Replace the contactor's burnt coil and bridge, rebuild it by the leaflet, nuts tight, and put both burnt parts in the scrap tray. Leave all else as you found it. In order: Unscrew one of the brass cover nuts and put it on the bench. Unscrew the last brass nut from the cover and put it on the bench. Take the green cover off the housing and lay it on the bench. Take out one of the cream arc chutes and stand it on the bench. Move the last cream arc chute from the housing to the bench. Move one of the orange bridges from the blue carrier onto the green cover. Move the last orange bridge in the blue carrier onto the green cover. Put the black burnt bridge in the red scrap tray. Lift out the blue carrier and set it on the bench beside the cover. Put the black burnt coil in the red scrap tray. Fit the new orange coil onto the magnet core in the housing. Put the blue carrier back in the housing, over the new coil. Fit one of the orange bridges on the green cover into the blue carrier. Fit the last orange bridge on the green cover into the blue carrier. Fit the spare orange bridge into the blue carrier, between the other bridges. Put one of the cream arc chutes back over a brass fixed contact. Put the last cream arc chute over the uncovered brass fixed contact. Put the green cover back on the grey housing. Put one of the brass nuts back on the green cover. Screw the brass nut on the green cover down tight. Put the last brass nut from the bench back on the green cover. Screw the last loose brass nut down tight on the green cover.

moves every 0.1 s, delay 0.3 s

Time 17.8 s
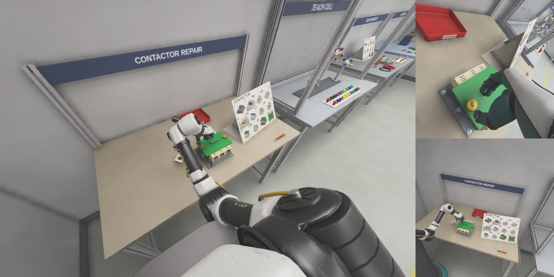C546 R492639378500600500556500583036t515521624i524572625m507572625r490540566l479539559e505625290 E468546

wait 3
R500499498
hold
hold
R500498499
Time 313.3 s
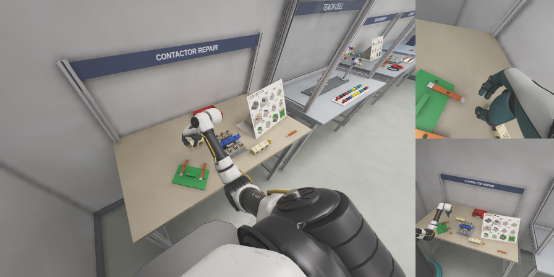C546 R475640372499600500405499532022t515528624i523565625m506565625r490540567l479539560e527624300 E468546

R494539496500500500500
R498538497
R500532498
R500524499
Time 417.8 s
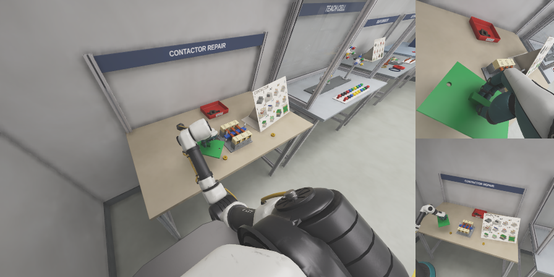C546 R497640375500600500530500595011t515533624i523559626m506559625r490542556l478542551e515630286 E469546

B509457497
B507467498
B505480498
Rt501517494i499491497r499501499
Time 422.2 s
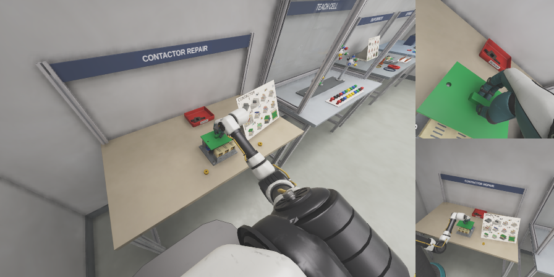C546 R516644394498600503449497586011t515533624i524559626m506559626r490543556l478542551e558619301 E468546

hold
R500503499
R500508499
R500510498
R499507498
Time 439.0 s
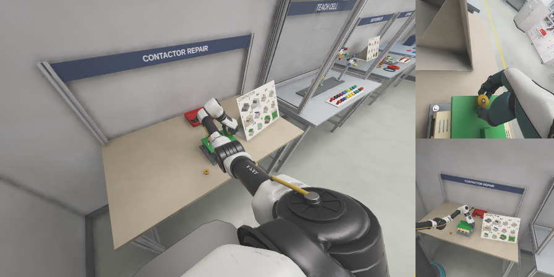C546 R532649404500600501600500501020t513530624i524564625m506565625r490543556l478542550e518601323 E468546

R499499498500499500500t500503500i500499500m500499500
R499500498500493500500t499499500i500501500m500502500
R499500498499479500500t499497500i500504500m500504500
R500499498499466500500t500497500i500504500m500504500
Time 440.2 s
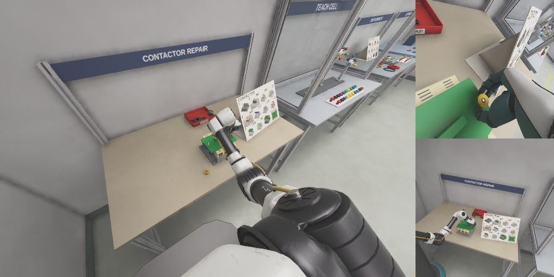C546 R532649404500600500544500590029t514525625i524569625m506569625r490541561l478540555e539620307 E468546

R500498499500449502500
R500498500500451501500r500500501l501500501
R500497500500453501500r500499501
R500497500499455501500l500500501
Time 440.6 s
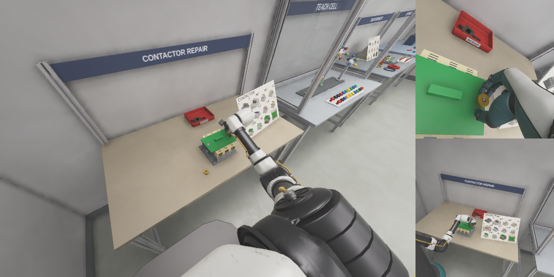C546 R532649403501600500467500594030t515524625i523569625m506569625r490541564l478540558e559616304 E468546

R500497500499456501500
R500498500499458501500l500499501
R499497499500465501500
R498497498500481501500
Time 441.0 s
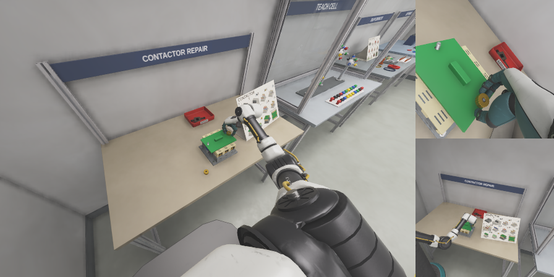C546 R532649404501600500417501556030t515524625i523569625m506569625r490540566l478540559e564607311 E468546

R499497497500494500500
hold
hold
hold
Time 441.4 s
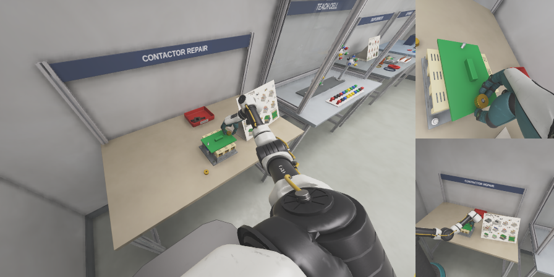C546 R532649403500600500402500521030t515524625i523569626m506569625r490540566l478539559e555599321 E468546

hold
hold
R499499498
hold
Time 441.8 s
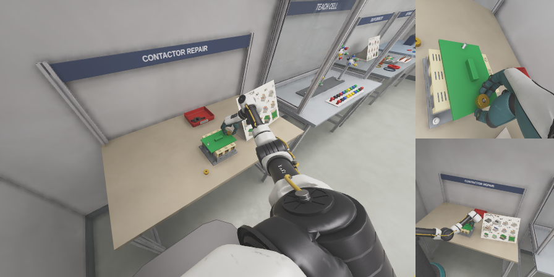C546 R532649404500600500402500520030t515524625i523569626m506569625r490540566l478539559e555599322 E468546

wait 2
R499498498500501500500t500506500i500495500m500495500
R499498498500503500500
R500498498500509500500m500495500
R500498498500517500500t501504499m500499499
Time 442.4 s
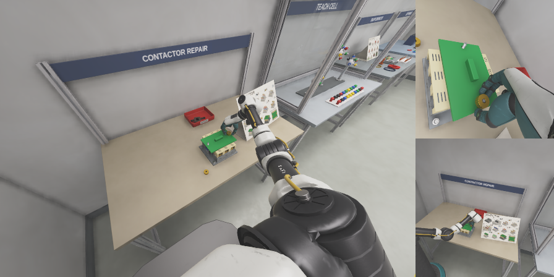C546 R532649403500600500402500520030t515524625i523569626m506569625r490540566l478539559e555599322 E468546

R500498498500529499500t501509497i499496498m500497498r500501498l501501498
R500498498500539500500t502513496i499494498m500495497r500500497
R499498497501544500500l501501497
R499497497501545501500t502512497i499493498m500494498r500500497
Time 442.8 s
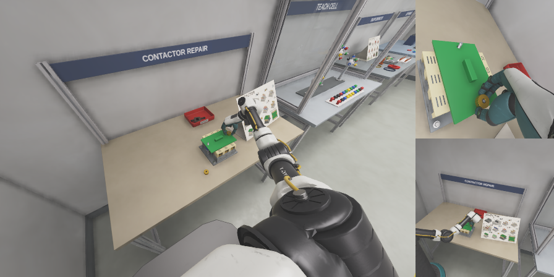C546 R532649403500600500405500532023t514527625i524565626m506566626r490540566l478539559e558602319 E468546

R499498498501547500500m500493498r500500497l500500498
R499498498500549500500t502511497l500500498
R498498498500553500500r500500497l500500498
R499498498500555500500
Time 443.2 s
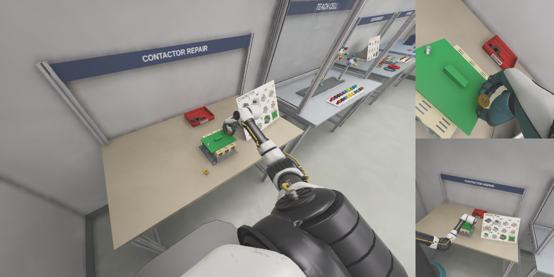C546 R532649403500600500437500578021t515530624i524566625m506566625r490540563l479540556e565610308 E468546

R499498499500558500500i499492498r500501497l500501498
R499498499499558499500
R499498499499558499500
R499498499499558499500r500501498l500501498
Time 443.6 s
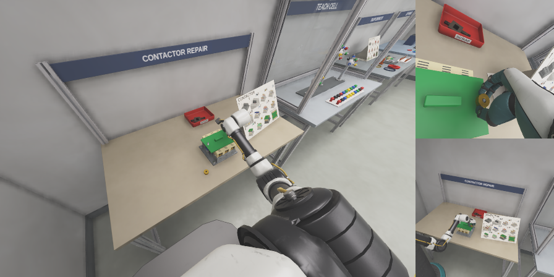C546 R532649403499600500503500600021t515530624i524566625m506566625r490540559l479540554e554619303 E468546

R499498498499557499500
R499497498499552499500
R499497498500545499500m500495498r500502499
R499497498500538499500
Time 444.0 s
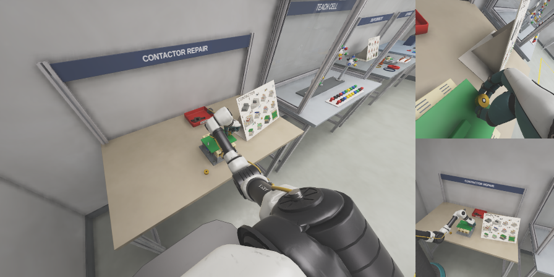C546 R532649404499600501573500568021t515529624i524565625m506565625r490541557l478541552e533618309 E468546

R499497498500525500500
hold
hold
hold
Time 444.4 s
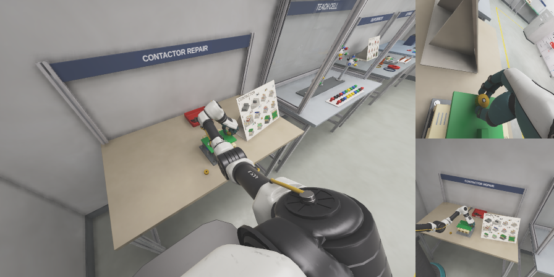C546 R532649403500600501600500510021t515529624i524565625m506565625r490543555l478542551e519604320 E468546

hold
R499498498500499500500t501509498i499495499
R499498498500495500500t500504499i500498499m500498499
R499498498500482500500t500499500i500501500m500501500
R500498498500469500500t500497500i500503500m500503500
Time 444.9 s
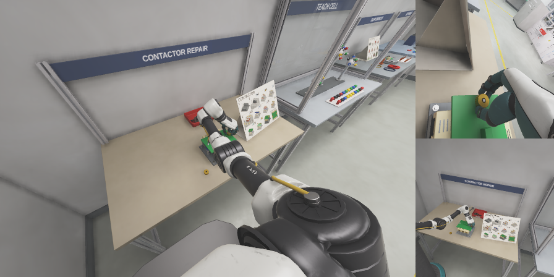C546 R532649403500600500600500501021t515529624i524565625m506565625r490543555l478542551e517601322 E468546

R500498497500459500500t500497500
R501498498500451500500
R501498498500445500500
R501498498501441500500t500499500
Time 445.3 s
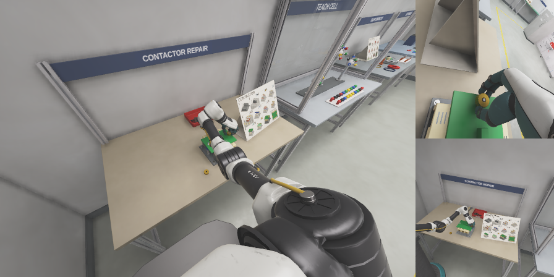C546 R532649403500600500597500523024t516528624i524567625m506567625r490543555l478542551e521608318 E468546

R500498498501440500500r500499502l500499501
R500498498500440500500r500498506l501498505
R500498499500441500500t500499500r500498504l501498504
R500498499500445501500i499500500
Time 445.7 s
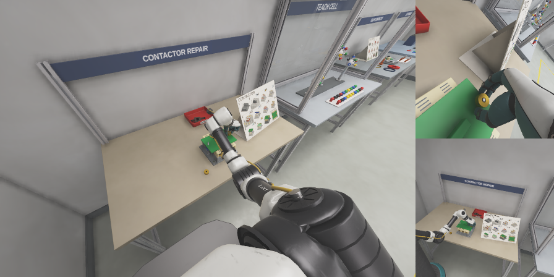C546 R532649403500600500557500582027t516526624i524569625m506569625r490543555l478542551e538620307 E468546

R500498499500448501500r500500502l500500502
R500497499500451501500l500500502
R500497500500453501500r500500502
R501497500499454501500r500500502l500500502
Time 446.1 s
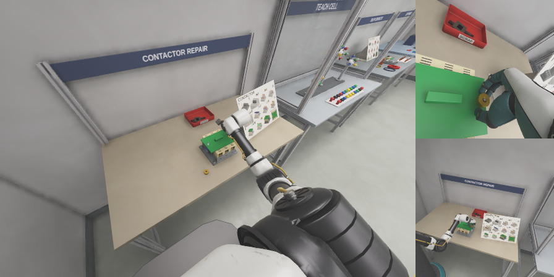C546 R532649403502600500479500598028t515525624i524569625m506569625r490541560l479540555e558617304 E468546

R501498500499456501500
R500498500499457501500r500499501
R499498500500463501500r500499501
R498496499500477501500r500499501l501500501
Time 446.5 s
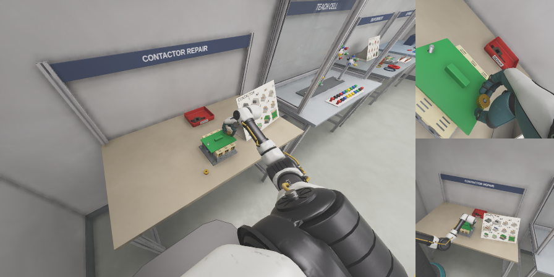C546 R532649403501600500424501565029t515525624i523569625m506569625r490541563l478540557e564608311 E468546

Rr500500502
hold
Rl500499501
hold
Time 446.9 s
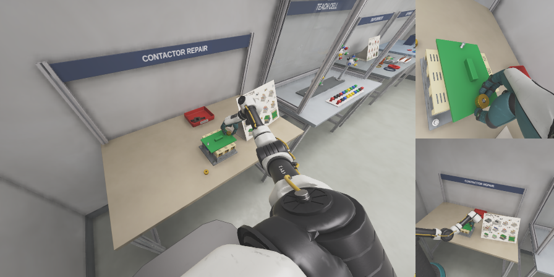C546 R532649404500600500402500521029t515525624i523569625m506569625r490540564l478540558e555599322 E468546

hold
R499498498500501500500t500504500i500495500m500495500
R499498498500503500500
R500498498500509499500m500496500
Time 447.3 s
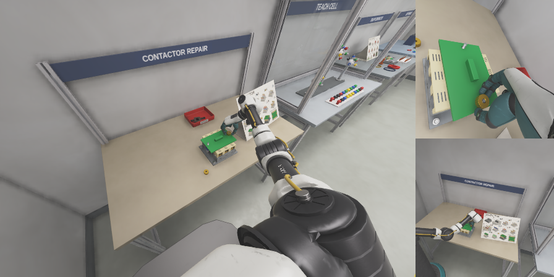C546 R532649404500600500402500520029t515525624i523569625m506569625r490540566l479539560e554599322 E468546

R501499498500517499500t500501500i500499500m500499500
R501499497501529500500t500506499i500497499m500498499r500500499l500501499
R500498497501539500500t501511497i499495498m500495498r500500497l501500497
R499498497500544500500t501511497i499494498m500494497l501500497
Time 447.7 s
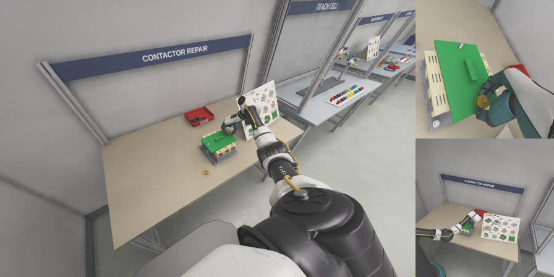C546 R532649403501600500404501528023t515527624i524565626m506565626r490540566l479539560e556600321 E468546

R499498498500546501500t502511497i499492498m500492497r500500497l501501497
R499498498501546500500r500500497l501500497
R499498498501549500500l500500498
R499498498500553500500r500500497l500500498
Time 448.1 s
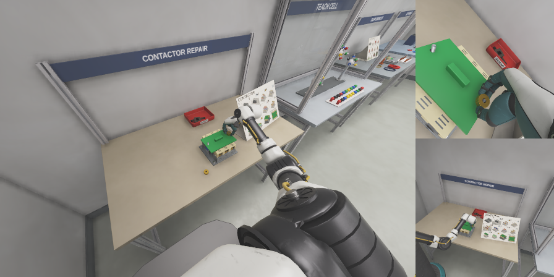C546 R532649403501600499432501573021t514530624i524565625m506566625r490540563l479539557e564608310 E468546

R499498498500556500500
R499498498500557499500t503510497m499492497r499501497l500501498
R499498498500558499500
R499498498499558499500
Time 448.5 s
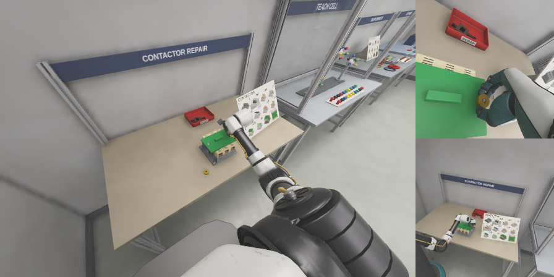C546 R532649403499600500494500600020t515530624i524564625m507566625r491540559l479540554e558617303 E468546

R499498498499557499500r500501499l500501499
R499498498499557499500
R499498498499551499500
R498498498499544499500m500494498r500501499l500501499
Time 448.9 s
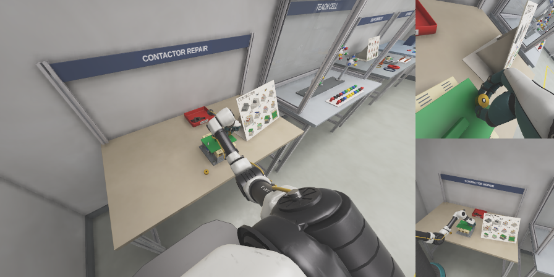C546 R532649403499600501567500575020t516529624i524565625m506565625r490541557l478540552e538620306 E468546

R499498498499538499500
R499497498500525499500
R499497498500511500500
hold
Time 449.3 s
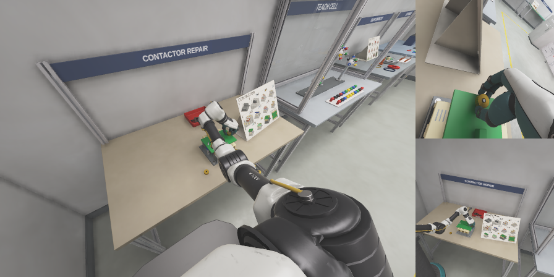C546 R532649404500600501599500516020t516529624i524564625m506564625r490542556l478542551e522608318 E468546

hold
R499498498500499500500t500509498i499494498m500495498
R499498498500495500500t500503499i499498499m500498499
R499498498500482500500t500499500i500501500m500501500
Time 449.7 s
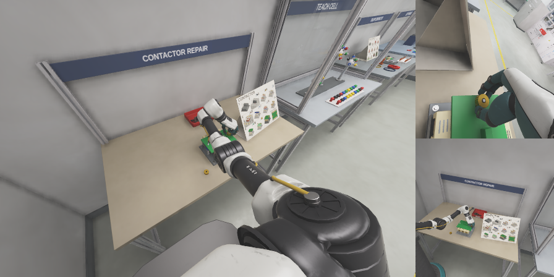C546 R532649403500600500600500501020t516529624i524564625m506564625r490542556l478542551e518601322 E468546

R499498497500469500500t500497500i500503500m500503500
R500498497500459500500t500497500
R500498498500451500500t500498500
R500498499500444500500t500499500
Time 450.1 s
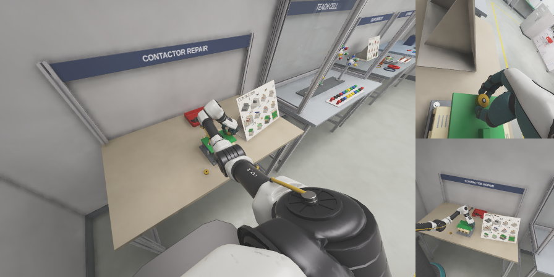C546 R532649403500600500599500516023t517528624i524566625m506566625r490542556l478542551e519604320 E468546

R500498498501441500500t500501500
R501498498501440500500
R501498498500440500500
R500498499500441500500
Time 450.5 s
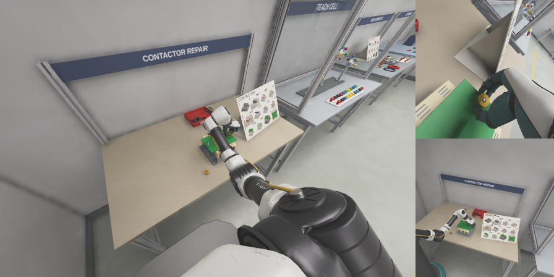C546 R532649403500600500565500576027t516526624i524568625m506568625r490542556l478542551e532618309 E468546

R500498499500443501500
R500498499500448501500
R500497499500451501500
R500497499500453501500
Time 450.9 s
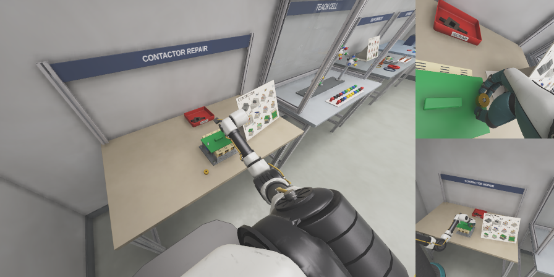C546 R532650403501600500488500599026t516527624i524568625m506568625r490542556l478542551e554619304 E468546

R501497500499454501500
R501498500499456501500
R500498500500458501500
R499498499500463501500t500499500i500501500r500500501l500500501
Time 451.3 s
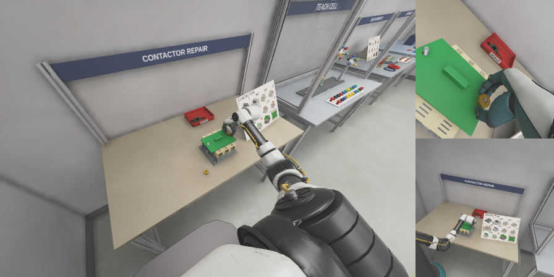C546 R532649403501600501429501570026t516527624i524568625m506569625r490542556l478542551e564610308 E468546

R499497499500477501500
R499497498500491500500t499499500m500501500r500498503l500500502
Rr500497503l501497503
R500497497t499499500r500497503l501499503
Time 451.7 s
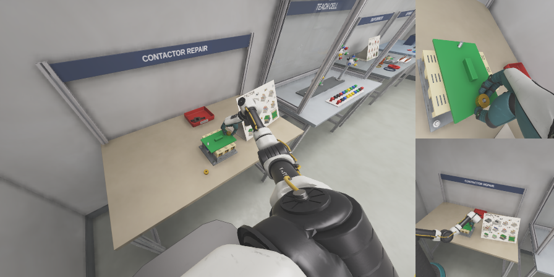C546 R532650403500600500403500523027t516526624i524568625m506568625r490542556l478542551e557601320 E468546

Rt499500501i499498500m500498500r500500506l501498506
R500498498500501500500t499503501i499495500m500495500r500501506
R499498499500502500500
R500498498500507500500t500501500i500499500m501500500
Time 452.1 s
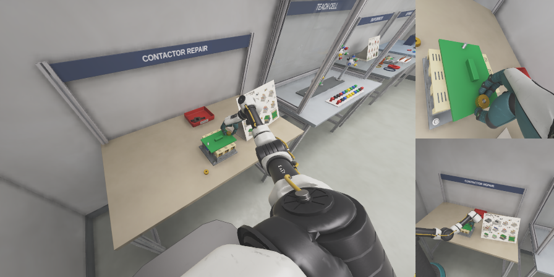C546 R532649403500600500402500520028t516526624i524569625m506569625r490539560l478540555e555599322 E468546

R500498498500514500500t501505498i500499499m500499499
R501499498500525499500t501510497i499497499m500497498r500500497l500500497
R500498498500536500500t501512497i499495499m499494498l501500497
R499498497501544500500i499495499r500500497
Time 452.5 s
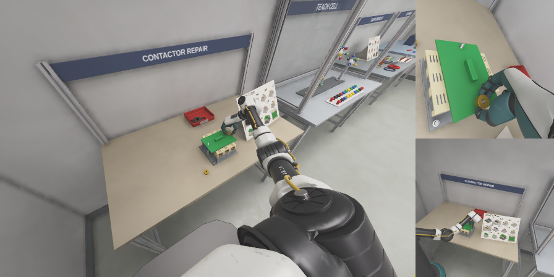C546 R532649403500600500404500526024t515527625i524565625m507567625r490540566l479539559e556600321 E468546

R499498497501546500500i499493498m500493498r500500497l501501498
R499498498500546500500l500500498
R498498498500548501500r500500497l500500498
R499498498500551500500r500500497l500500498
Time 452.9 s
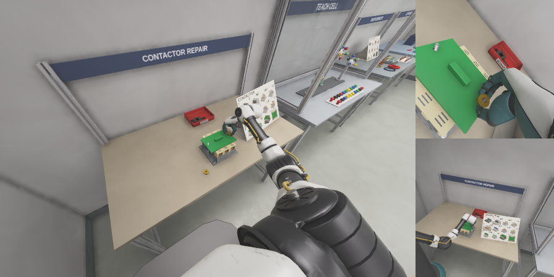C546 R532649403501600500428500570021t515530624i524565625m506566625r490540562l479539556e564608311 E468546

R499498498500554500500
R499498498500557499500r500501498l500501498
R499498498500558499500
R499498498499559499500
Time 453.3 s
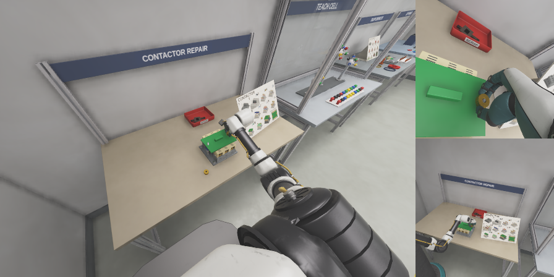C546 R532649403500600500488500599020t514530624i524565625m507566625r490540559l479540553e560616303 E468546

R499498499499558499500r499501499l500501499
R499498499499558499500
R499498498499553499500
R499498498500547500500t502511497r500501499
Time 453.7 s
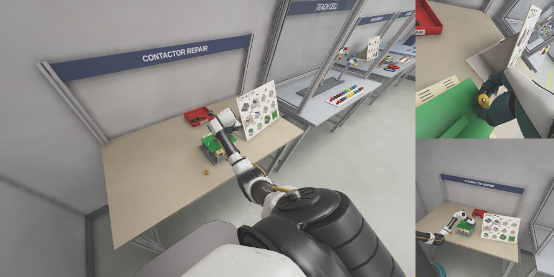C546 R532649403499600501562500579020t515530624i524565625m507566625r491541557l479541552e539620306 E468546

R499498498500541500500
R499498498500529500500
R499498497499514500500
hold
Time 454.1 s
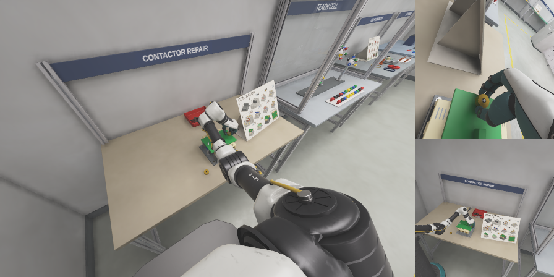C546 R532650404500600501598500520020t515529624i524564625m507565625r490542556l478542551e522609317 E468546

hold
R499498498500500500500t501510498i499494499r500501500
R499498498500499500500t500505499i500497499m500497499
R499498498500495500500t500499500i500500499m500501500r500499500
